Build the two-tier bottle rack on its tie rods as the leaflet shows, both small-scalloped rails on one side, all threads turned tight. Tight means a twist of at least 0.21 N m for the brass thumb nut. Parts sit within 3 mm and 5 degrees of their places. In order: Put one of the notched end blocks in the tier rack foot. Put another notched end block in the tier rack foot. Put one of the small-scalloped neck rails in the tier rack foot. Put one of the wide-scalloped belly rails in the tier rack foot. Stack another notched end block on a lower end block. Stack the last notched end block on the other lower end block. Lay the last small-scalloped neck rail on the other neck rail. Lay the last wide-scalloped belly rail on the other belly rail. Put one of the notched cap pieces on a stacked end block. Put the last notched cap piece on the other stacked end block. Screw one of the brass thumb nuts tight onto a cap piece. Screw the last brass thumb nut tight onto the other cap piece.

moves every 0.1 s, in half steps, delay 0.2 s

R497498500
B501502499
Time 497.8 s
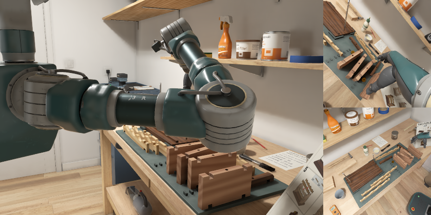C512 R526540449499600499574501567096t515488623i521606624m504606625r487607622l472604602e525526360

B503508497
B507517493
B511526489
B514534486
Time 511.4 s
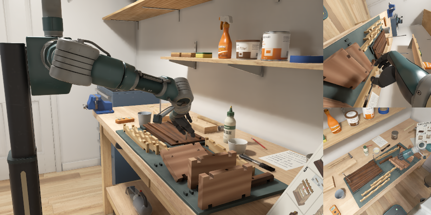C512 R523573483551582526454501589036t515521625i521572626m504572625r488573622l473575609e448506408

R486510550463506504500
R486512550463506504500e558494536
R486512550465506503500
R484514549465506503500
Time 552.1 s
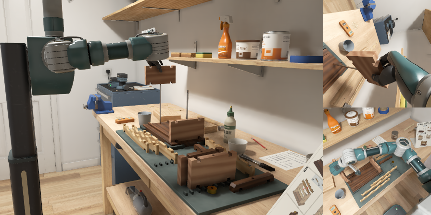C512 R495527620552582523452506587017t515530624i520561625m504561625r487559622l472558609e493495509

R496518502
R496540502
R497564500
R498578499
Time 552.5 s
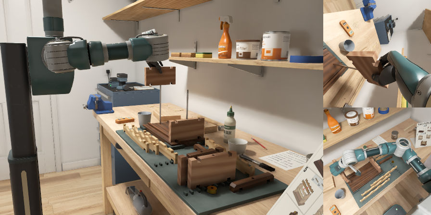C512 R495530620552582523452506587017t515530624i520561625m505561625r487559622l472558609e493496509

R498588499e504542498
R497592500
R497592500
R497592500
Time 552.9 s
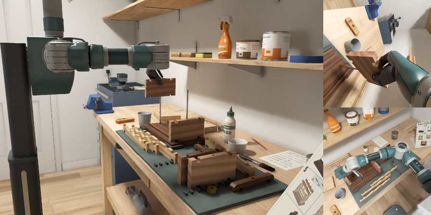C512 R495547620552582523452506587017t515530624i520561625m505561625r487559622l472558609e494504508

R497592500
R497592500
R497584500498502499500
R497574500e491536505
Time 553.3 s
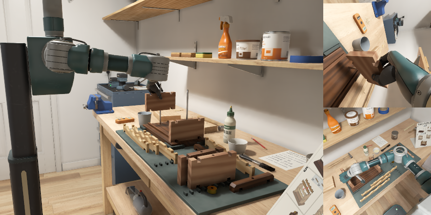C512 R495567620552582523452506587017t515530624i520561625m505561625r487559622l472558609e493516508

R498556499500500500500
R498538499m500496499r501492496
R497528498
R497522498
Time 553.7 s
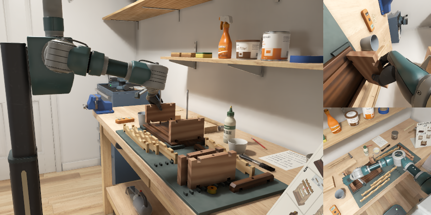C512 R495581620552583523452506588017t515530624i520561625m505561625r487559622l472558609e492524509

R498512499
hold
hold
Rt499513496i500493498m500498499r501496498
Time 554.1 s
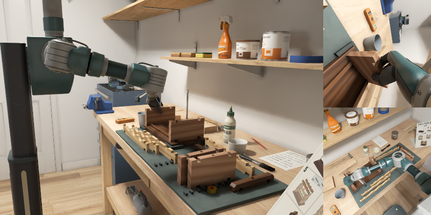C512 R495585620552583523452506588017t514530624i520562625m504561625r487559622l472558609e491527509

Rt500499500i500499500m500499500r500499500
R498498499i500501500m500501500r500501500l500501500
R498496499t500499500i500501500m500502500r500501500l500502500
Rt500499500i500502500m500503500r500502500l500503500
R497494500t500497500i500502500m500503500r500502500l500504500
R497486500t500494500i500507499m500506500r500510499l500509500
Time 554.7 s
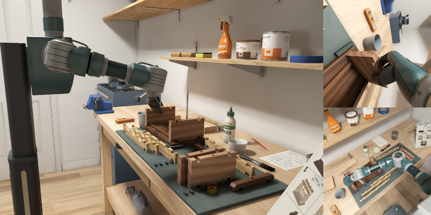C512 R495585620552583523452506588021t515528624i520564626m504563625r487561622l472559609e491527509

R494474501t500496500l500509500
R493450499i500504500m500504500l500509500
R490428497500502500500r500502500
R476410489499508502500i501499500e511450496
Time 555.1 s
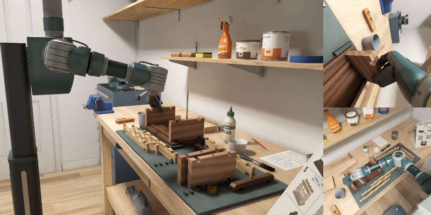C512 R496582620552582523452506588031t515523624i520570625m504569625r487569621l472568609e491525509

R458408479496514505500e511446493
R439418467495524509500
R429438457496530512500
R430460450497534513500
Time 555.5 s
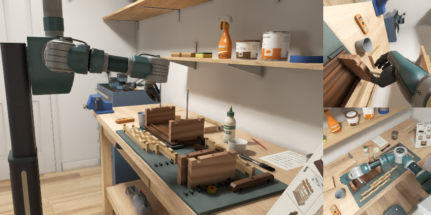C512 R491565618552583519457506590033t515523624i521570625m504571625r487571621l472573609e494516507

R438476446497536513500
R446488445496538515500
R454498446496538515500
R459506445499536514500
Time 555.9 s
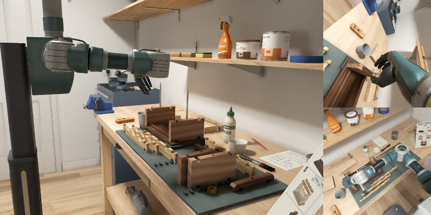C512 R477555607547588506479505598033t515523624i521570625m504571626r487572621l472573609e494512506

R468510444500536513500e504512482
R476514443502536514500e502512481
R482520442502536514500
R489524443502536514500
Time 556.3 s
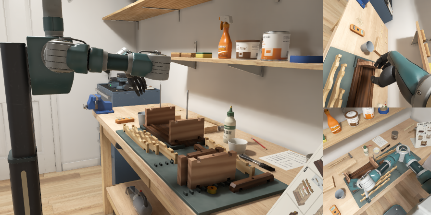C512 R469555595538593494505504600033t515523624i521570625m504571626r487572621l472573609e495514503

R496524443503536512500
R502526443504536514500
R509528441506536512500
R517532440506536512500
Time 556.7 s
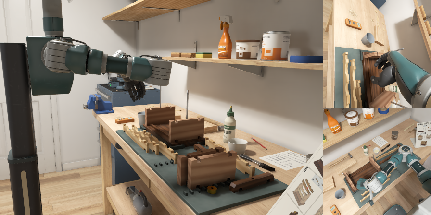C512 R466560582526596488531503595033t515523624i521570625m504571626r487572621l472573609e495519497

R521536440507536511500
R527536440507536511500e493524425
R534538440508534509500e489520417
R543540439508534509500e484518411
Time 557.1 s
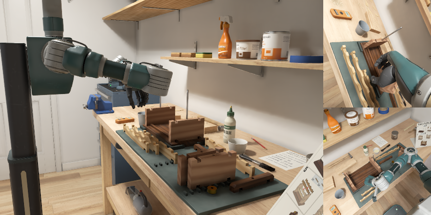C512 R469567569514598488555502584033t515523624i521570625m504571626r487572621l472573609e494526484

R551544438509536507500e478518409
R558546439512536507500e472514407
R561546441511534506500
R556540452509526505500
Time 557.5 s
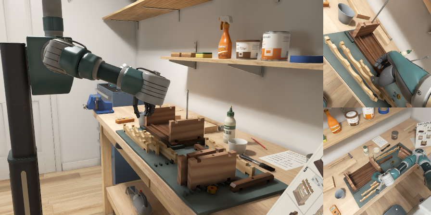C512 R478575556504600493574502567033t515523624i521570625m504571626r487572621l472573609e491530466

R547534466508520503500
R528528481504512501500
R512520491
R501510498500502500500
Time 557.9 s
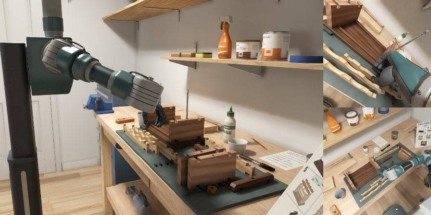C512 R490584545499600500586501551033t515523624i521570625m504571626r487572621l472573609e485532451

hold
hold
hold
hold
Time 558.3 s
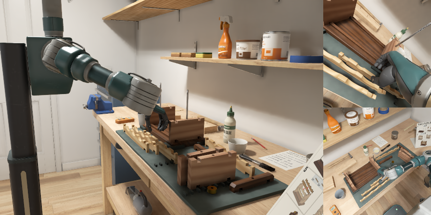C512 R492587544499600500588501548033t515523624i521570625m504571626r487572621l472573609e484533450

R498500503t500505500i500496500m500495500r501495500l500495500
R498506503
R499510502t500505500i500496500m500495500r500495500l500495500
R497510500t501500500i499500500m500499500r500496500l500497500
R497510500t501507498i500497499m500498499
R497512500t500501500i500498500m500498500
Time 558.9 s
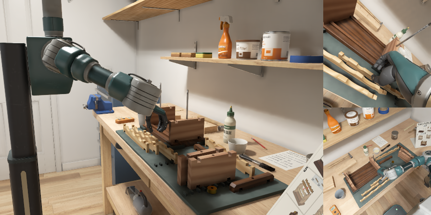C512 R492589544499600500588501548023t515528624i521566625m504565626r488566621l472568610e484534450

R499512502498500499500t500505499i500498500m500498500
R499510502t501513496i500494498m500496498
R499510502t499499501i500499501m499500500
R497510500t500502500i500499500m500499500
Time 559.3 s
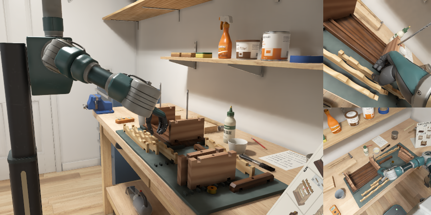C512 R492591544499600500588501548016t516532623i521564625m504563625r488564621l472567610e483535450

R497510500t499493502i500502501m500502501
R499510502
R499510502
R496510502i500501500
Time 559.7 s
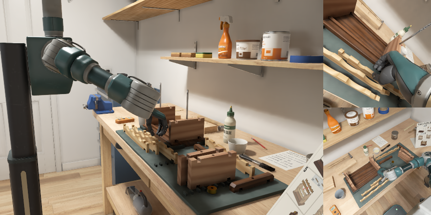C512 R492594544499600500588501548014t515533624i521562625m504563625r488564621l472566610e483536450

R496510502
R497510500
R497510500e500496500
R497512500
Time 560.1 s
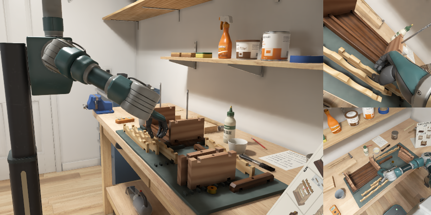C512 R492596544499600500588501548017t515531624i521563625m504563625r488564621l472566610e483537450

R499510502
R499510502
R497510500
R497510500
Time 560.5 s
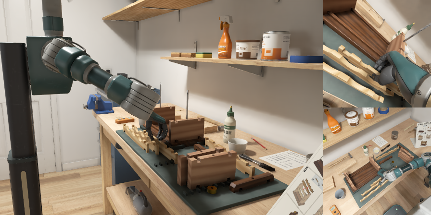C512 R492598544499600500588501548018t515531624i521563625m504563625r488564621l472566610e483537451

R497508500
hold
hold
hold
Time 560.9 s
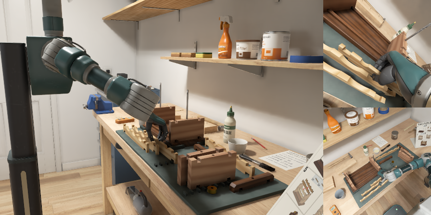C512 R492600544499600500588501548018t515531624i521563625m504563625r488564621l472566610e482538451

Rt500504500i500496500m500495500r500496500l500494500
hold
Rt500504500i500496500m500495500r500496500l501494500
Rt500503500i500495500m500495500r500496500l501494500
Rt500499500m500495500r500496500l500494500
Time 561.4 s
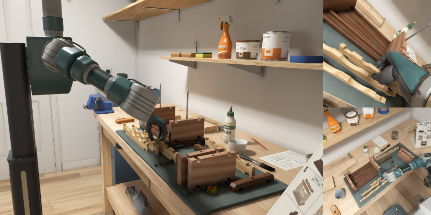C512 R492600544499600500588501548011t515534624i521560625m504559625r488560621l472561610e482538451

Rt500503499i500499499m500500499r500495500l500497500
Rt501511497i500498499m500500499
Rt502518495i499496498m500499499
R496494502t502516495i499494498m500497499r500498499
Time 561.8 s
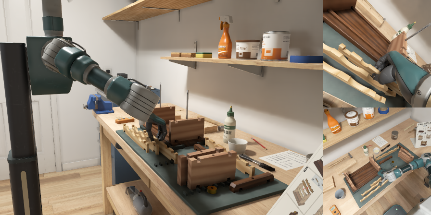C512 R492600544499600500588501548010t515533624i521558625m504557625r488555622l472555610e482538451

R496486502t501515495i499492497m500495498r500496498l500499500
R498470503i500491497
R498450503
R497428510r501497499
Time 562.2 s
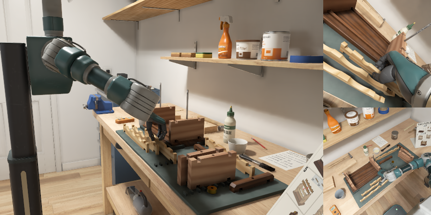C512 R492599544499600500587501548007t515536624i520559625m504557625r487555622l472555610e482538451

R498412522e523466523
R499406537e530464539
R499410553e532468556
R500422568e531474573
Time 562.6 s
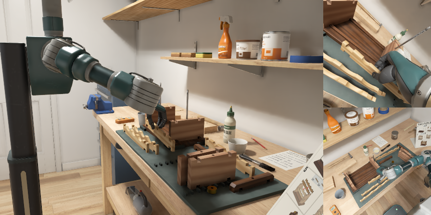C512 R493583547500600500588500548007t516536624i521559625m504557625r488555622l472555610e485533452

R501432580
R502444588
R503456594
R503468596
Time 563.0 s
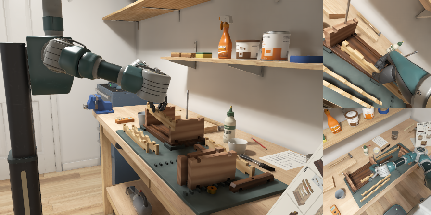C512 R493567562499600500588501548007t516536624i521559625m504557625r488555622l472555610e492527467

R500480597t499515494e504488595
R500494587500500500500e498492583
R500506568e495500562
R501514544e494506536
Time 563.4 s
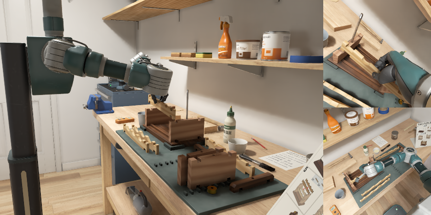C512 R495562582499600499588501548007t516536624i521559625m504557625r488555622l472555610e495525488

R500516520
R498512506
hold
hold
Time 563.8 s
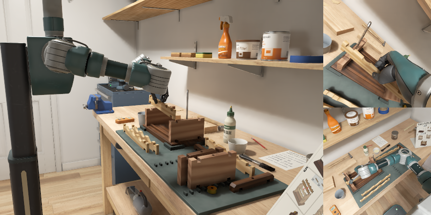C512 R495565590499600499588501548007t515536624i521559625m504557625r488555622l472555610e494525498

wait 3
R497502500
R497506500500496497500t498514495
R497510500499494494500
R498510499498494493500
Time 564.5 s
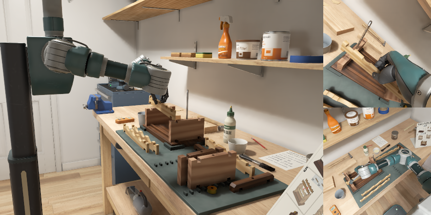C512 R495566590499600499587501549007t515536624i521559625m504557625r488555622l472555610e494526498

R498510499497494495500
R497510500498494496500
R497510500500496497500
R497510500
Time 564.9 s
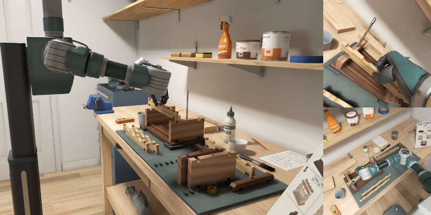C512 R496568590503600498585498553007t515536624i521558625m504557625r488555622l472555610e494526497

R497510500498498499500
R496512502
R496510502
R497510500
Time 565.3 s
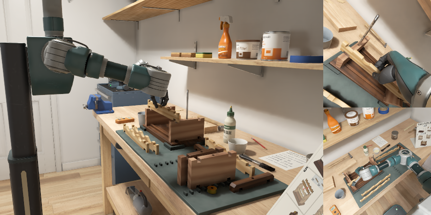C512 R496570590504600498584498554007t515536624i521558625m504557625r488555622l472555610e493527496

R499510502
R497512500
R496510502
R496510502
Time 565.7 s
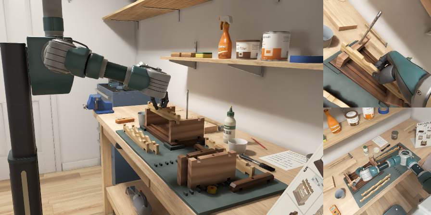C512 R496573590504600498584498554007t515536624i521558625m504557625r488555622l472555610e493529496

R496510502
R496510502
R499508502
hold
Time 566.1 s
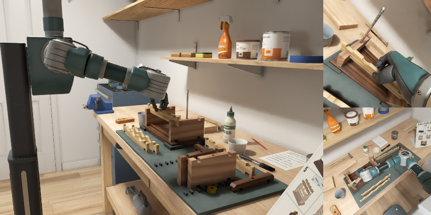C512 R495575590504600498584498554007t515536624i521558625m504557625r488555622l472555610e493530496

hold
R499500502
hold
hold
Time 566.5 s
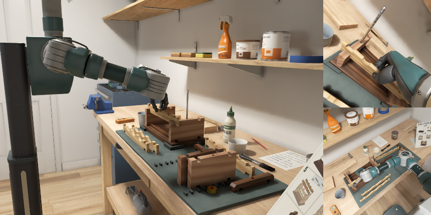C512 R495575590505600498584497554007t515535624i521558625m504556625r488554621l472555610e492530496

hold
R497498500
hold
hold
hold
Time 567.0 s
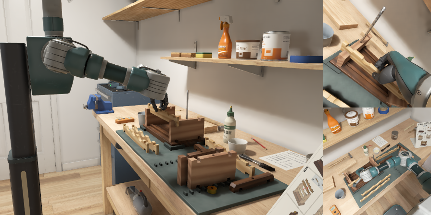C512 R495575590504600497584498554007t515535624i521558625m504557625r488554621l472555610e492530496

Rt498514496r500497499
R496502502t499507498i500496499m500498499r500499499
R496504502t500500499i500501500m500501500r500501500
Rt500499500l500501500
R497504500500500500500t500499500i500502500m500502500r500502500l500502500
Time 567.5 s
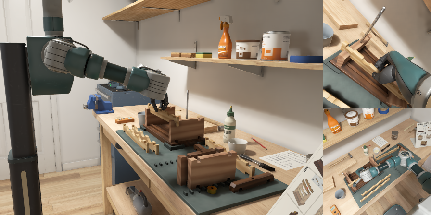C512 R495575590504600498584498554008t515535624i521558625m504557625r487554621l472555610e492530496

Rt500498500i500502500m500502500r500503500l500503500
Rt500497500i500503500m500503500r500504500l500504500
Rt500495500i500504500m500506500r500509500l499509500
Rl499510500
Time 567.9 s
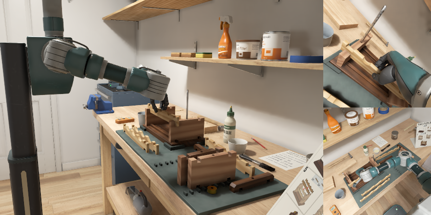C512 R495576590504600498584498554012t515533624i521561625m504559625r487557621l472556610e492531496

Ri500502500l501507500
hold
hold
R496498502
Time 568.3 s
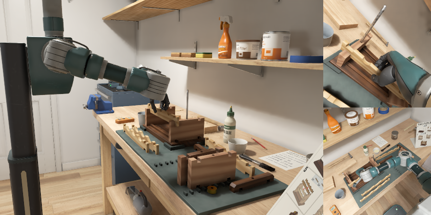C512 R495576590504600498584498554021t515528624i521565625m504565625r487565621l472567610e492531496

R496490502
R497480500
R497466500
R496452499
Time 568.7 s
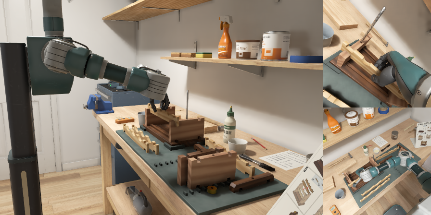C512 R495575590504600498584498554022t515528624i521565625m504565625r487566621l473567610e492531496

R488454493500502500500
R478466483
R465490467500504503500
R453514456502506504500e499512472
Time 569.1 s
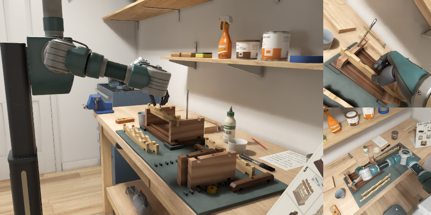C512 R494566589505600498584497554022t515528624i521565625m504565625r487566621l473567610e493527496

R445540447502508504500e496524466
R441556443499508504500
R442570447499506504500
R450576453500506503500
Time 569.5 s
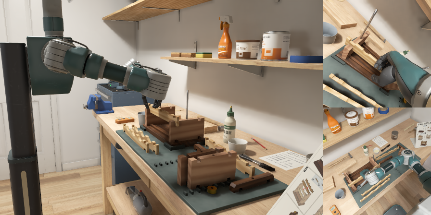C512 R484570579502600499587499550022t515528624i521565625m504565625r487566621l473567610e493529491

R460574463500506503500
R473566476e486532479
R484550488e491518485
R492530497
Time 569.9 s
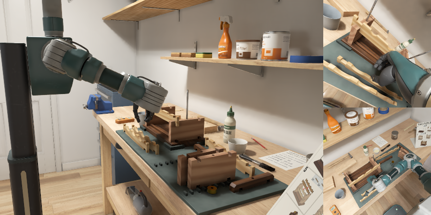C512 R475586570500600499589501546022t515528624i521565625m504565625r487566621l473567610e490539484

R497514500
hold
hold
hold
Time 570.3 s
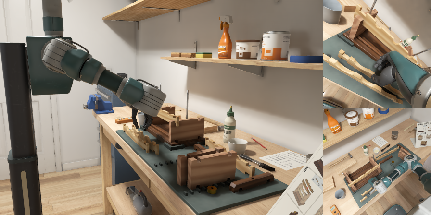C512 R474592569499600499589501546022t515528624i521565625m504565625r487566621l473567610e488542482

hold
R497500500t500502500i500498500m500499500r500498500l499498500
R497504500t501504500
R497508500t500502500
R497510500t500504499i500497499m501499500
R498510499t500499500i499500500
R500510500i500501500
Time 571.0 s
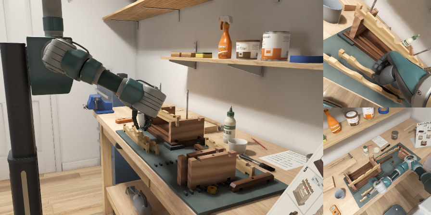C512 R474593569499600499589501546018t515531624i521563625m504564625r487564621l472566610e488543482

R499510502
R497510500
R497510500
R497510500
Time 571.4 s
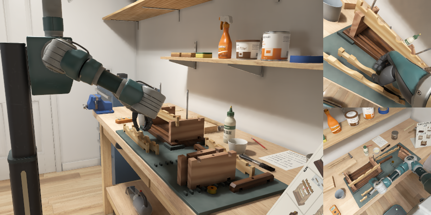C512 R474595568499600499589501546018t515530624i521563625m504563625r487564621l472566610e488544482

R497510500
R496510502
R497510500
R497510500
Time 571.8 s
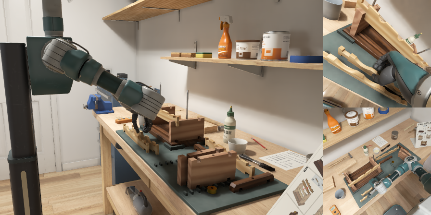C512 R474597568499600499589501546018t515530624i521563625m504563625r487564621l472566610e487545481

R499510502
R498510503
R496508502
R497504500
